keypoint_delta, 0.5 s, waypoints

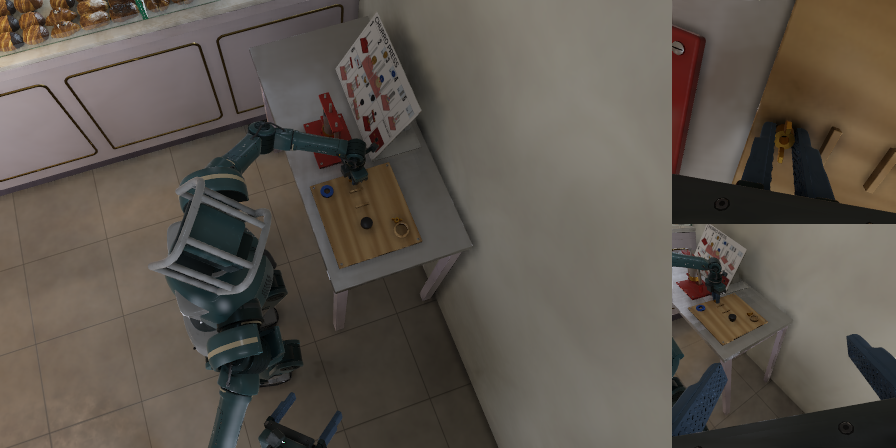R -37 1274 73, 51 40 76, 84 -43 -34, 110. L 76 1804 873, 0 100 1, 45 1 -89, 17. Base. Camera 1819, 1 93 36, 100 -1 0

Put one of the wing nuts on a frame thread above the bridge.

R500500500 L490417502501500509500500490 B500500500
